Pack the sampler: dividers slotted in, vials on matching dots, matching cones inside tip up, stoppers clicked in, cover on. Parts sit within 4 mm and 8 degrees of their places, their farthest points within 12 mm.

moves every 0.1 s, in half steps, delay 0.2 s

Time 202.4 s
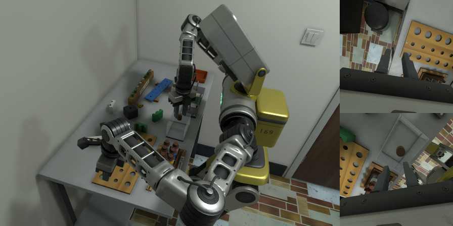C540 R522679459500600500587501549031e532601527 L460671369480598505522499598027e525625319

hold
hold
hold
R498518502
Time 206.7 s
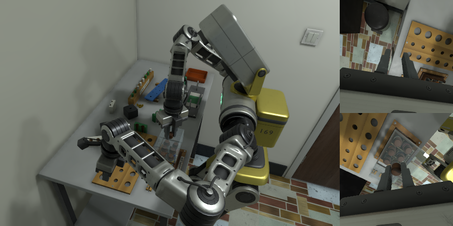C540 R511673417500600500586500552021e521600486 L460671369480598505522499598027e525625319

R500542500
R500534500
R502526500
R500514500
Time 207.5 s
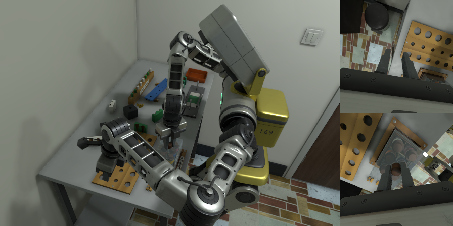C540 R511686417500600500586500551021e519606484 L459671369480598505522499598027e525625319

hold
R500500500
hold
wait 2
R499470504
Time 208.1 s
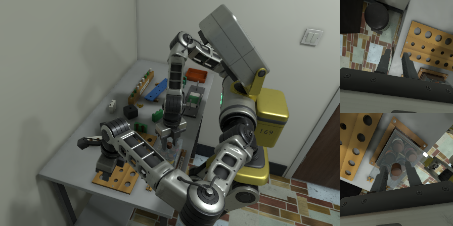C540 R511686417500600500586500551040e519606484 L459671369480598505522499598027e525625319

R499440516
R494436550
R491446583
R490454599
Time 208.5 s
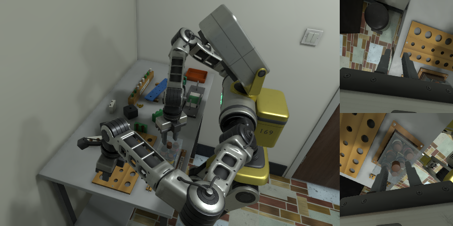C540 R510678420500600500586500552040e520603486 L460671369480598505522499598027e525625319

R492462599
R494470584
R493478566
R496488535
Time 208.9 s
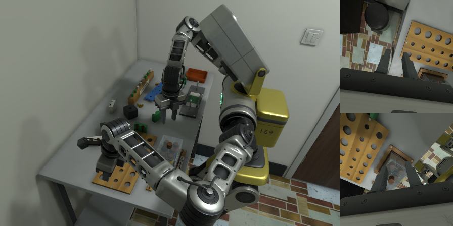C540 R508669440500600500586500551040e525598506 L460671369480598505522499598027e525625319

R500496510
hold
hold
hold
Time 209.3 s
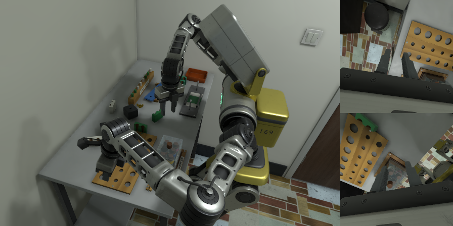C540 R508666447500600500586500552040e528597515 L459671369480598505522499598027e525625319

hold
hold
hold
hold
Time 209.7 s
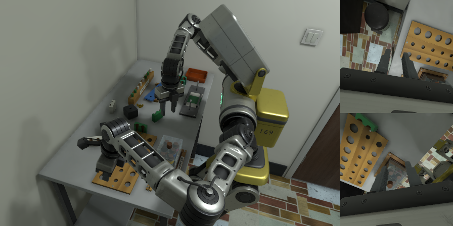C540 R508666447500600500586500551040e528597514 L459671369480598505522499598027e525625319

hold
hold
hold
hold
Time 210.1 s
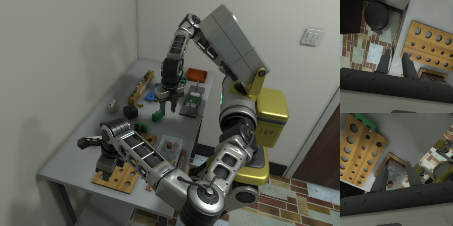C540 R508666447500600500586500551040e528597514 L459671369480598505522499598027e525625319

done
